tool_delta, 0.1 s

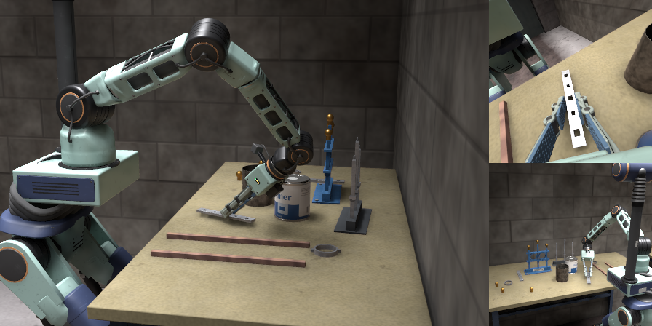R -35 499 1579, -62 69 38, 53 1 85, 22. Base. Camera 533, 0 23 97, 100 0 0

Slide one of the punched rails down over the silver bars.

R526500475500501500478 B500500500
